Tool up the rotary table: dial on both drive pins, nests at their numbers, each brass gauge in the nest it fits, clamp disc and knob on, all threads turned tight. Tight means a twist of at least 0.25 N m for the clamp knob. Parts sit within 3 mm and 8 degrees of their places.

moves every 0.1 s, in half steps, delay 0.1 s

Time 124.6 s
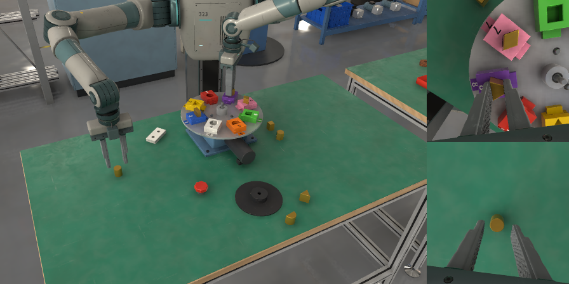C538 R423714490500600501591500541044e376625558 L518692570500600499468499405020e595590563

hold
hold
R500514502 L502502502500500502512
R500530500498500500500 L502500504502500502500
R500542500
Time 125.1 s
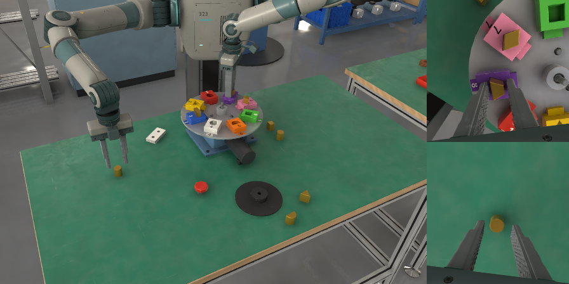C538 R423715491500600501591500541044e376625558 L518693570500600500469500405032e595590563

R500542500 L502492504
R500530502 L502480504
R500516502500500500460 L504464502e507476516
R502502502500500500460 L516448497500492500500e523468525
R502498502500500500470 L536442492500484500500
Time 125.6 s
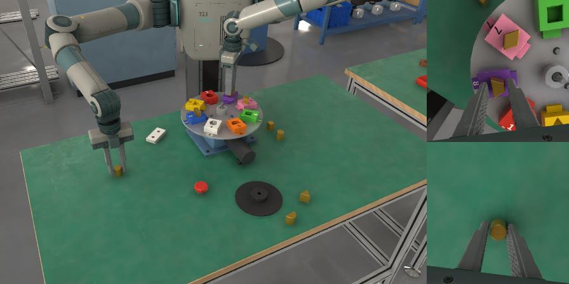C538 R423722490500600500591500541025e376629557 L518690570499600500469500405032e596589564

L569456485500468500500
L601476478500452500509
L625498471500440500500e619512561
R502494504 L635514468500436500500e621520567
R502480504 L621530471500442498500
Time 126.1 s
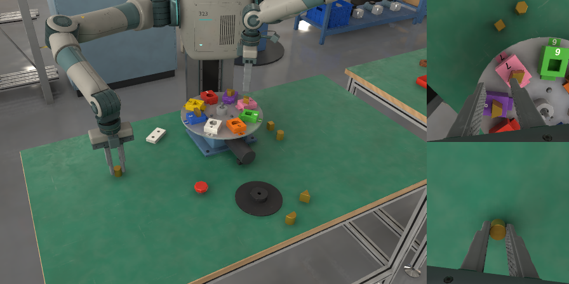C538 R423722490500600500591500541025e376629557 L536684566499600500498500400041e613586573

R502458504 L603542476500452498500
R506428506e498468506 L585566480500460498500
R515408515e498456508 L571590483500466498500
R540400542e497450512 L556610490498474498500
R567406571e499448512 L540614492498482498500
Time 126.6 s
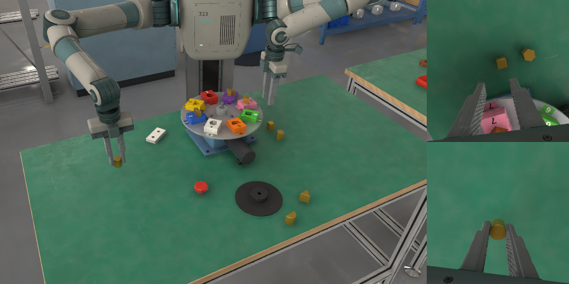C538 R424711492500600500591500541025e375624559 L556697560499600501530501405041e631594582

R588418592 L522598497
R599430606502498500500 L512572499498494500500
R605438610 L504542502
R607442612 L502518502
R607442612e533454487
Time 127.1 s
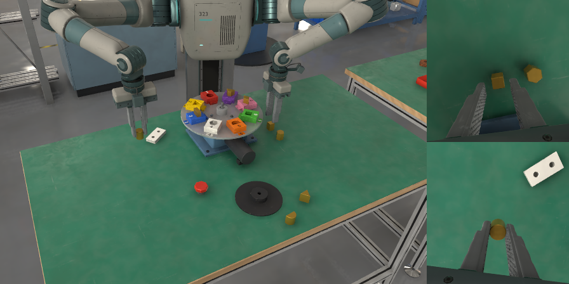C538 R443695511500600500591500542025e375615561 L560713560500600500537500407041e633606578

R607442614502498500500
R607444614
R609446613
R609454615e573446469
R611460615500498498500e585442468
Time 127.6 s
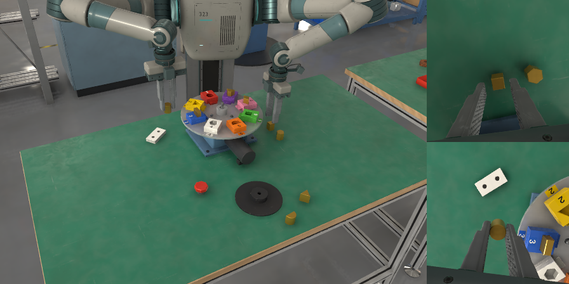C538 R465684534500600500590500543025e383604558 L560714560500600500537500407041e633607578

R611468617e597440468
R611474617502498500500
R611484617502498500500
R605494610
R590516594
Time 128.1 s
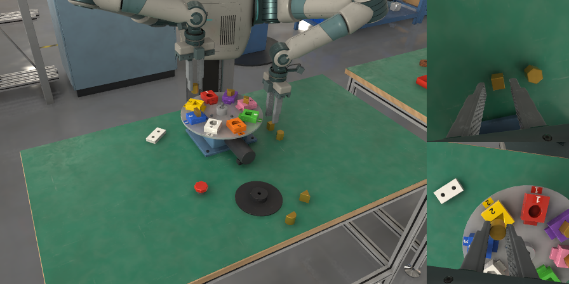C538 R488678557499600499590501544025e404591552 L560714560500600500537500407041e633607578

R569536575
R542550548
R521552525e539524476
R506536510e517520485
Re506510494
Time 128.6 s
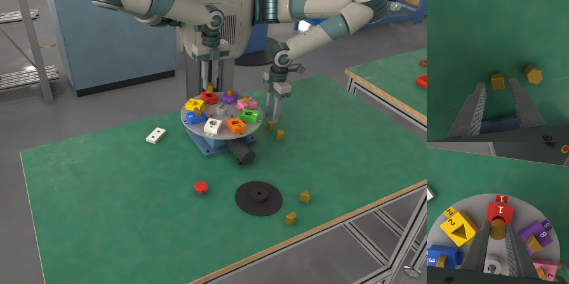C538 R499686569500600500590500544025e423590545 L560714560499600500537500407041e633607578

hold
hold
hold
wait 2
L496498502
R496500500 L494498502
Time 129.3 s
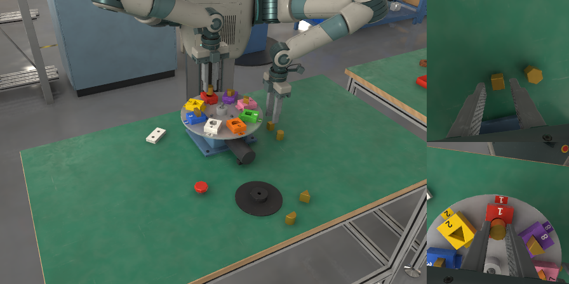C538 R499688569500600500590500544025e424591545 L560714560499600500537500407041e633607578

hold
hold
R498498502
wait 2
R500498502
R502502502
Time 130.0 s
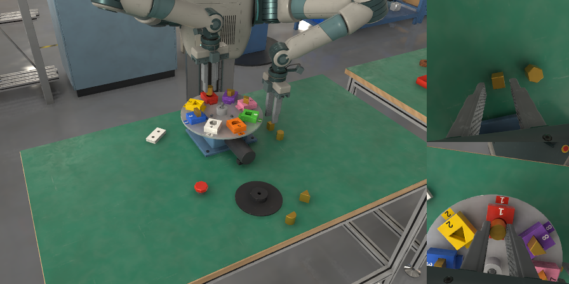C538 R499688569500600500590500544025e423591545 L559714560499600500537500407041e633607577

R504506502
R502510502
R500512502
R498512502
R498512502
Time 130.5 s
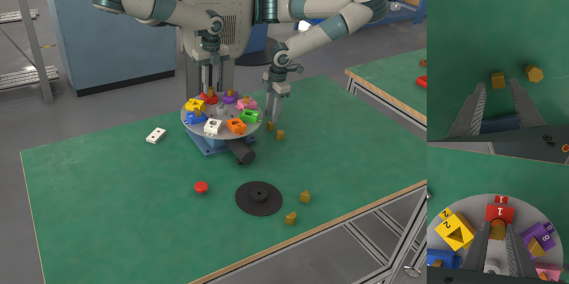C538 R500690569500600500590500544025e425592544 L559714560499600500537500407041e633607577

R500510502
R500510502
R500510502
R498510502
hold
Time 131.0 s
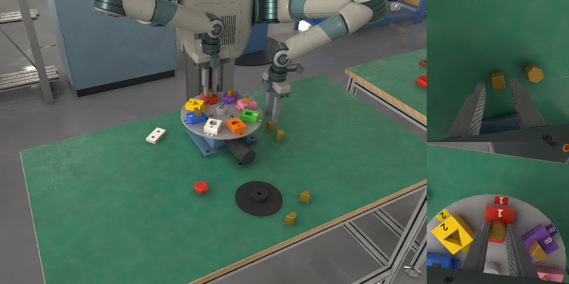C538 R500693569500600500590500544025e425594543 L559714560499600500537500407041e633607577

hold
hold
R498502502500500500512 L500514500
R498498502 L500530500502498498500
L500544500e493542480
R500492502 L498546500500496498500e505556484
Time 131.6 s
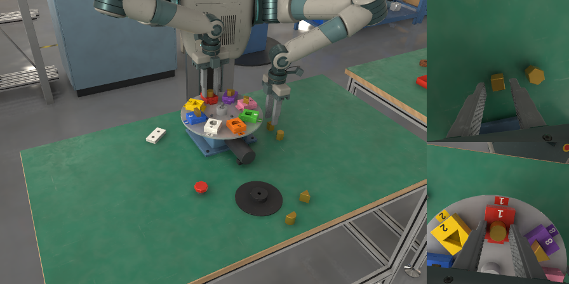C538 R499693569500600500590500544037e425595543 L559717559500600500537500407041e632608576

R500478504 L498532500e506548490
R496460502 L498516502500498500460
R478442491
R453436476502500500500
R418446455e380496539
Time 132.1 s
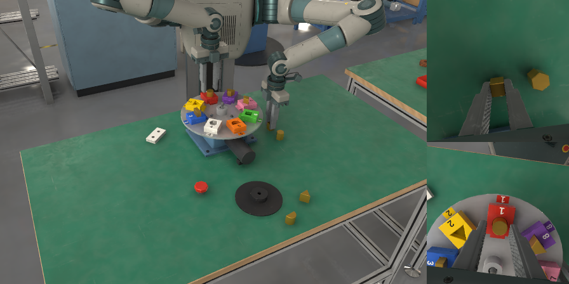C538 R498686568500600500590500544037e423591545 L559722559500600500539500408022e633616574

R387464441e352516548
R367480430e340534557
R359490426e343548563 L498496502
R357494426e355552568 L498482502
R359498426e369556570 L500460502
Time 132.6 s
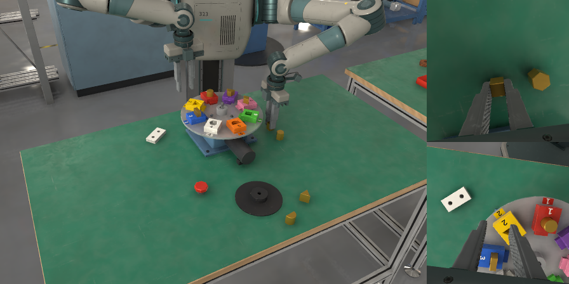C538 R474680554501600501590499544037e393595555 L559722559500600501539500408022e633616574

R365502430e389552569 L500426500
R377508435498500502500e410550560 L498394500500502500500
R406518452e438542543 L492368494500508500500
R437526469e465532524 L484356489500514500500
R467522483 L471362477500524500500
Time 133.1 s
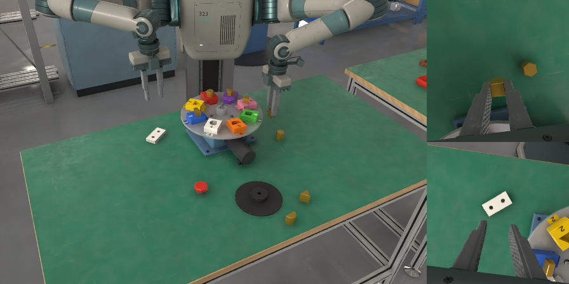C538 R449682541501600501590499544037e370605570 L558703559500600500537500407022e634605579

L457376466500536500500
L442402452500550500500
L428426443500560500500
L417450431500570500500e420490443
L411472428500572500500e413504436
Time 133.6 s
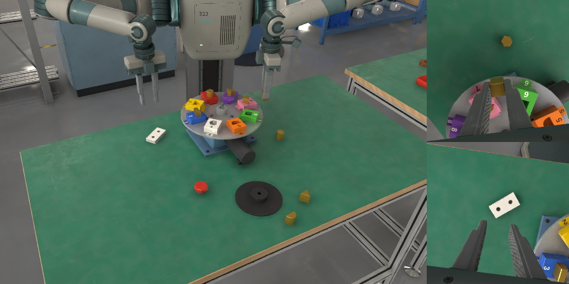C538 R446684539500600500590500544037e368608571 L547681549501600500505500400022e626593578

L423504439500562500500e425520439
L444532456498546502500e446532450
L471548477498528502500
L490548490
L498534500
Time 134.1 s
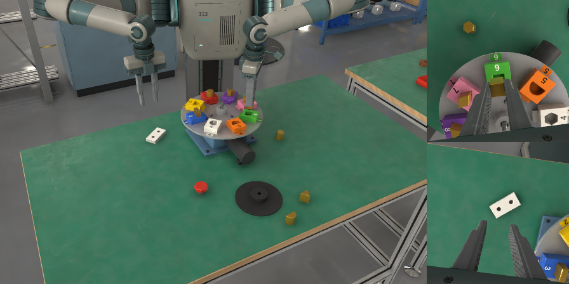C538 R446684539500600500590500544037e368608571 L534685539501600501469501405022e612597567

hold
L500504502
hold
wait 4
R504498502 L504498504
hold
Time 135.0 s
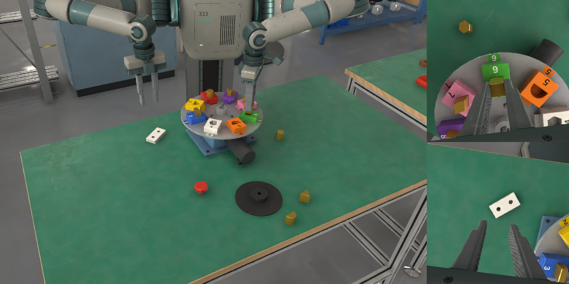C538 R446684539500600500590500544037e368608571 L534688538500600500468500405022e612599566

hold
hold
R502496504
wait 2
L500500504
L498502504
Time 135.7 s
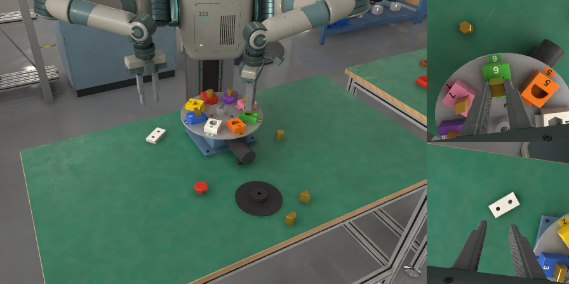C538 R446684539500600500590500544037e368608571 L535688539500600500468500405022e612599566

L496506504
L498510502
L500512502
L502512502
L502510504
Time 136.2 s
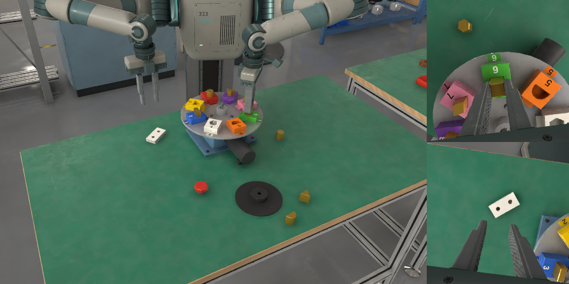C538 R446684539500600500590500544037e368608571 L534690539500600500468500405022e612600565

L500510504
L500510502
L500510502
L502508502
hold
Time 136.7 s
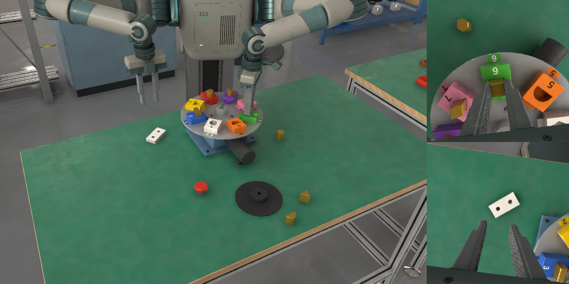C538 R446684539500600500590500544037e368608571 L534693539500600500468500405022e611602564

hold
hold
R510498496500488500522 L502502502500500502512
R520496489500472500500 L502500502
R535492480500448500500 L502498502
R547490474498428500500 L502492504
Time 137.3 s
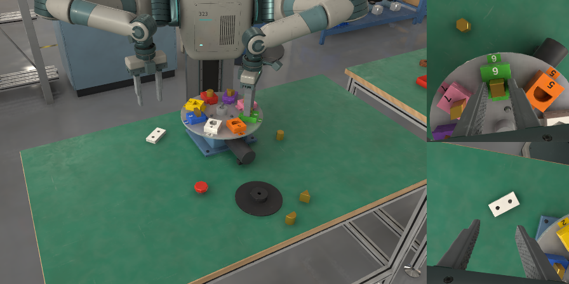C538 R447684539500600500587500549059e369608570 L534693539500600500468500405034e612602564

R557488468498412500500e554492452 L502480504
R562488463498404500500e558492449 L502466504
R564488461500400500500e560494449 L512448503500502500500
R566488461500400500500e562500449 L528440507500506500500
R566488461500400500500e560504451 L561458511500512500500
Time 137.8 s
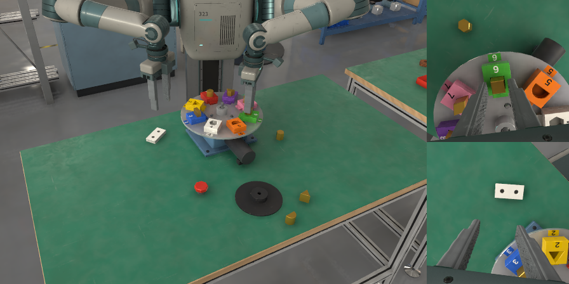C538 R458682531500600500543500590059e379606560 L534688539500600500468500405034e613600566

R566488463500400498500e562506453 L589488518500520500511
R564488463500400498500 L607522521500522500500
R564488463500400500500 L607552521500524500500
R564488461498400500500 L599580520500522500500e576558539
R564488461498400500500 L587602516500520500500e561566529
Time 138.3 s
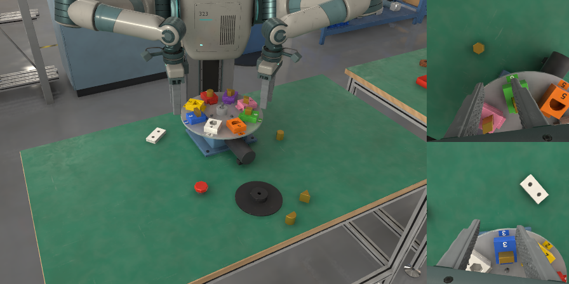C538 R472680523500600501471499596059e392607551 L551687542499600500456499410045e628602575

R562488461500400498500 L571612515500516498500
R562488461500400498500e569510465 L555608514500512498500
R562488461500398498500e569510467 L536588510500508500500
R562488461498398500500 L520564505500504500500
R562488461498400500500 L508536504
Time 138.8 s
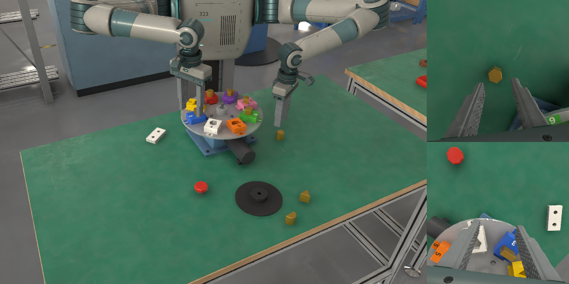C538 R485677514500600501414500552059e405609544 L566709544499600500446500416045e639615580

R562490461498400500500
R560494463498402498500 L500504502
R557502466500408498500
R543512474500428498500
R529520483498452500500e536516488 L498498502
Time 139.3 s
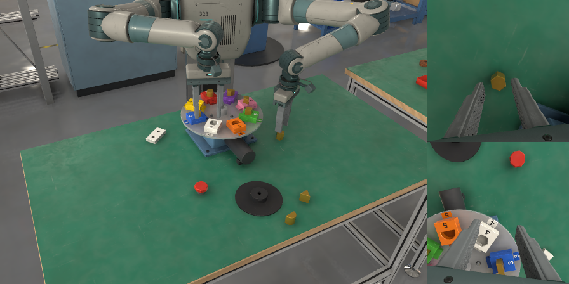C538 R498676506500600501402500482059e420612538 L567714545500600500446500416045e639618580

R514518491498474500500
R506510498
hold
hold
R498498502
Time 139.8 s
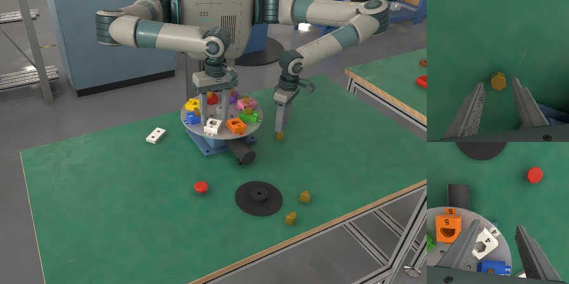C538 R502679503500600500408500461059e424614536 L567714545500600500446500416045e639618580

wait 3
R496498502 L496498500
R494498502
hold
hold
L498498502
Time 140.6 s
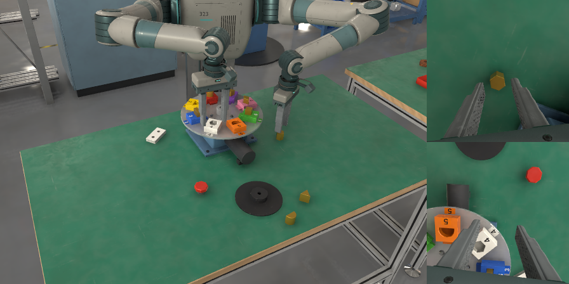C538 R502679503500600500408500461059e424614537 L567714544500600500446500416045e639618580

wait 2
R482496505 L498514502
R462494506 L498530504
R426492509 L498544504
R396490512 L498544504
R369488516 L498532502
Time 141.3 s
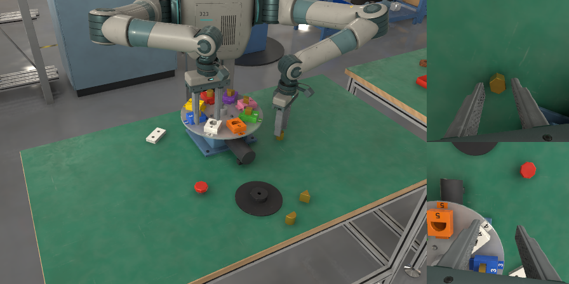C538 R495679504500600500408500461059e419614538 L567719545499600500446500416045e639621579

R355486518e376502549 L498516502498500498460
R347486521e374504557 L498504502498500498460
R347488521e382506561 L500500502500500500460
R357494520e391514563 L500498502500500500490
R371500518e404516560 L500498502500500500490
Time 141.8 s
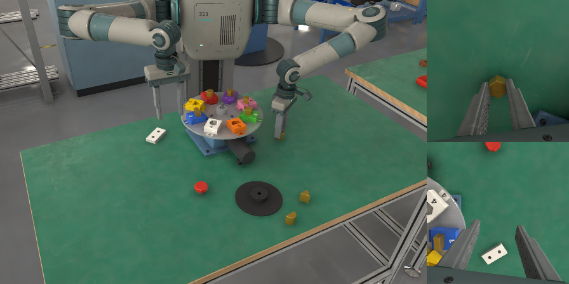C538 R464676507500600500408500461059e393615548 L566722545500600500446500416026e638624578

R401510514 L500498502500500500490
R434518511 L500496502
R466516505 L500480502
R486510503 L500458500e498472504
L498422500e498452510
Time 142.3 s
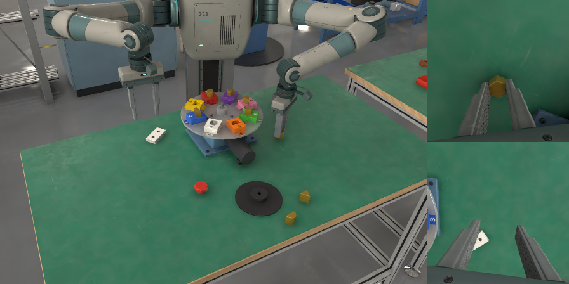C538 R447679509500600500408500461059e378618558 L566721545500600500446500416026e639623578

L490390498e497438512
L472368493500498500500e480426503
L451360486500494500500e464420492
L433366479500492500500e443422476
L423378477500492500500e433428471
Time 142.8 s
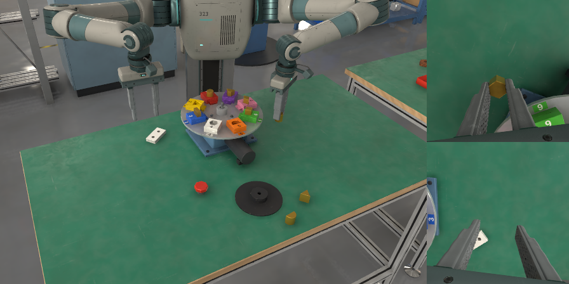C538 R447679509500600500408500461059e377619558 L561697543500600500447500415026e636610579

L415404476500490500500
L409430474500490500500
L392454467500488500500
L372470459500486500500e379476435
L356478454498484500500e363482432
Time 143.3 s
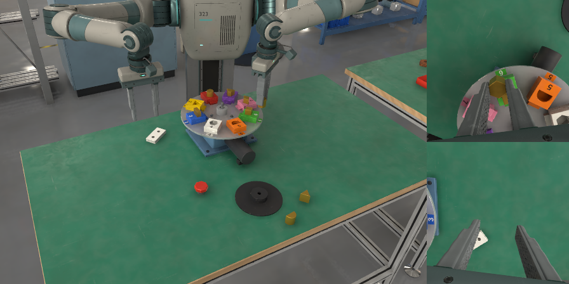C538 R447679509500600500408500461059e378619558 L542680536500600501454501411026e621598571

L350484452498484500500e357488438
L354490454498484500500e360496446
L362498458498484502500e364506454
L384518463498486502500
L411536472498490502500
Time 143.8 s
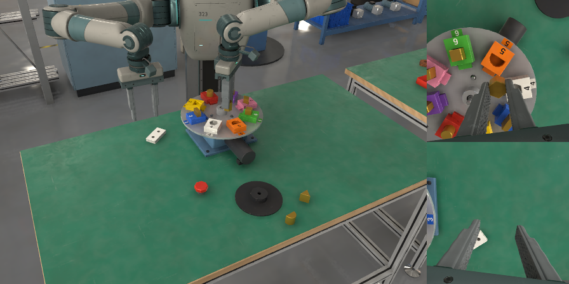C538 R447679509500600500408500461059e377619558 L511679526501600501465501406026e591595559

L447550482498494502500
L478550493
L496536498
hold
hold
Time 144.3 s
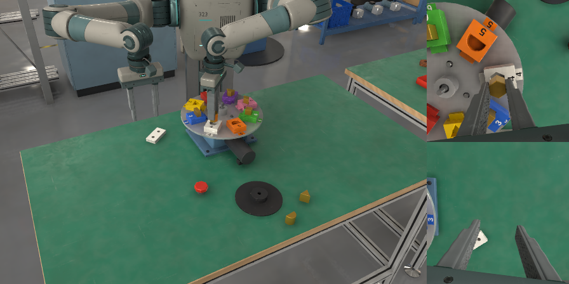C538 R447679509500600500408500461059e378619558 L502688523500600500468500405026e579601554

hold
hold
hold
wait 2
R506496504 L506496504
hold
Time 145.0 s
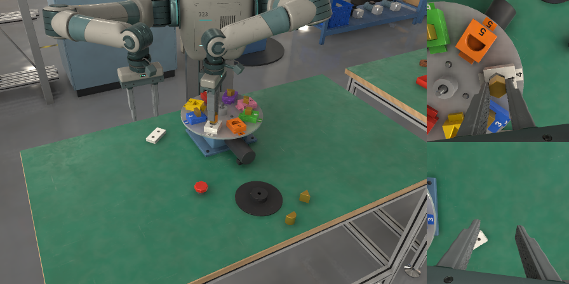C538 R447679509500600500408500461059e378619558 L502688523500600500468500405026e579602554

hold
R504498502
hold
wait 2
L502500502
L500502502
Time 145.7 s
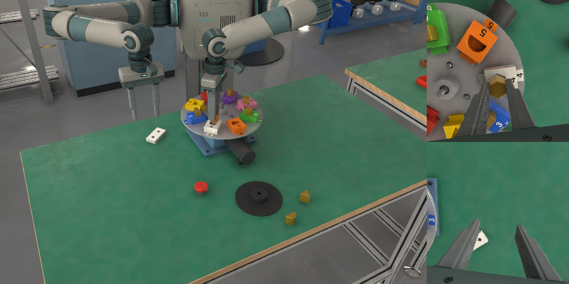C538 R447679509500600500408500461059e378619558 L502688523500600500468500405026e580601554

L500506502
L500508502
L502510502
L502512502
L502512502
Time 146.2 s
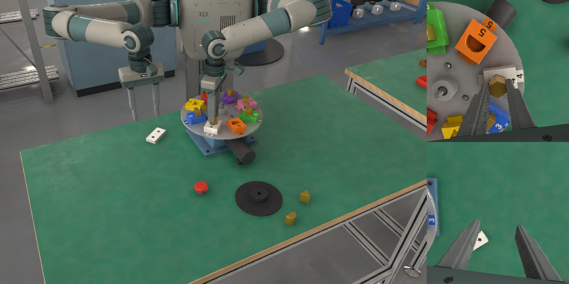C538 R447679509500600500408500461059e378619558 L502690523500600500468500405026e580602553

L502512502
L500512502
L500510502498500500500
L502508504
hold
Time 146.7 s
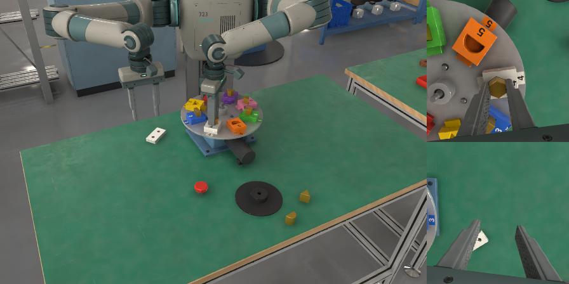C538 R447679509500600500408500461059e378619558 L502693523500600500468500405026e579604553

hold
hold
L502502502502500500512
L502500504
L502496502
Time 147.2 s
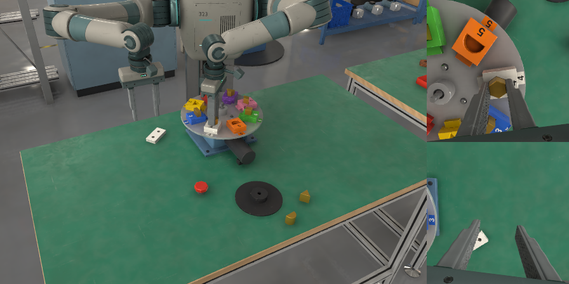C538 R447679509500600500408500461059e378619558 L502693523500600500468500405037e580604553

L502490502
L502476502
L504460500500498500500
L520444489500494500500
L539442474500486500500e523474513
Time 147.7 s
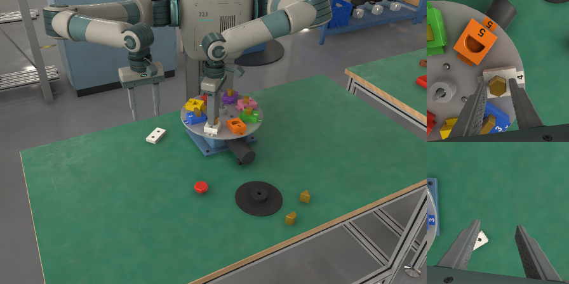C538 R447679509500600500408500461059e378619558 L502690523500600500468500405038e580603553

L574462451500476500500e541486512
R504498502 L601488430500466500500
R518496501 L620514415500460500500
R540494498 L626530409500456500500
R574492495 L628540408500456500500
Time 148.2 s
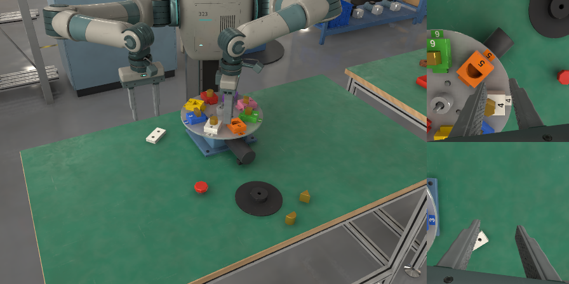C538 R448679509500600500408500461059e378618557 L517684512500600501486500401038e589601556

R604490492 L628544408500456500500
R630488488e600482440 L628548410498456500500
R644486486e617480437 L628548408498456498500
R652486486e626480441 L626548409498456498500
R652486488e632488444 L624548411498458498500
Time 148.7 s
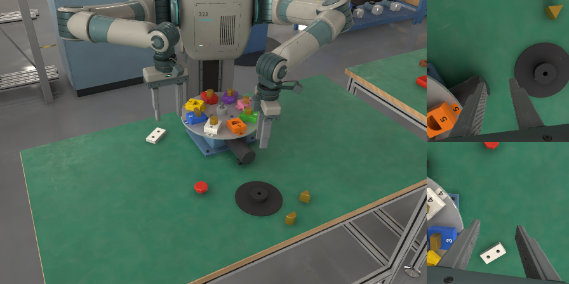C538 R469678507500600500408500461059e395615547 L544694492499600501518501402038e599611556

R646492488e630492452 L615550417498460498500
R632500488e622498461 L603552428498464498500
R600512492 L576550447498474498500
R566520495498500498500 L549544466498484498500
R532516499 L523528483498492498500
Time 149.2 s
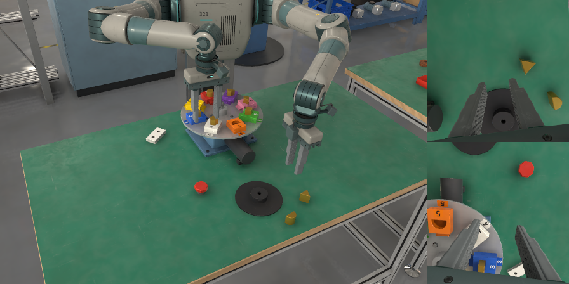C538 R498677504499600501408500461059e420613538 L567705475499600502545502411038e598622553

R512508501
L500502500
L498498502498500500500
hold
hold
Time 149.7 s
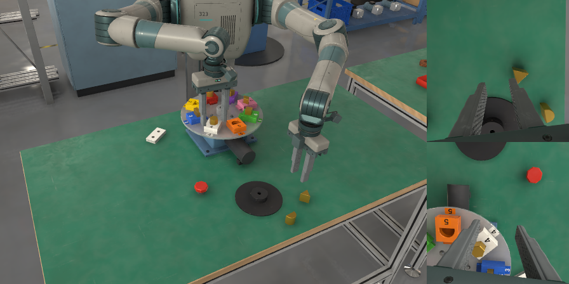C538 R502679503500600500408500461059e424614537 L570708473500600501548501412038e597626552

hold
hold
R496498502 L496496504
hold
hold
L498498502
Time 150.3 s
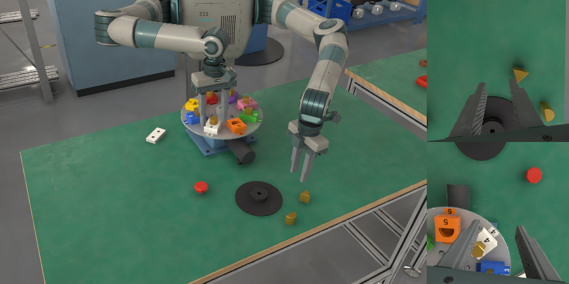C538 R502679503500600500408500461059e423614537 L570708472500600500548501412038e597625552

hold
hold
hold
B506497500
B516493501
B527489501
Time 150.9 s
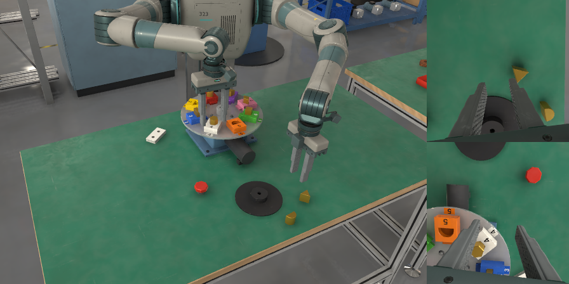C538 R502679503500600500408500461059e423614536 L569708472500600500548500412038e597626551

B535485501
B541483501
B541482502
B538484501
B531487501
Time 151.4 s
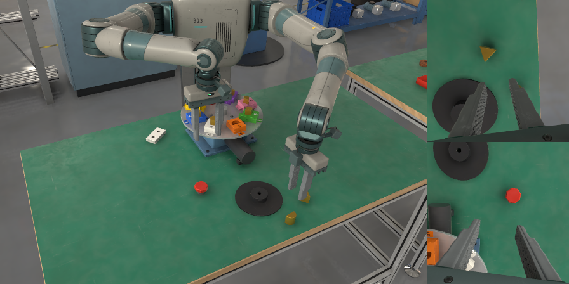C538 R497680482500600500408500461059e418614516 L564709452500600501548501412038e591626532

B522491501
B511495501
hold
hold
hold
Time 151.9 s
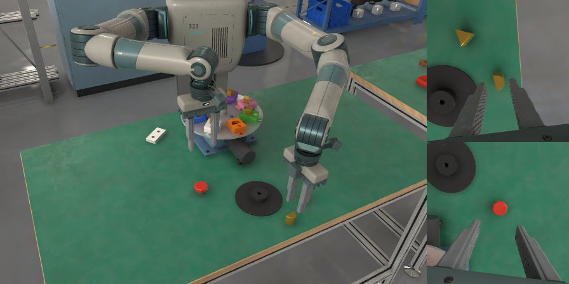C538 R494679472500600500408500461059e415614505 L562709442500600501548501412038e590625522

hold
hold
hold
hold
hold
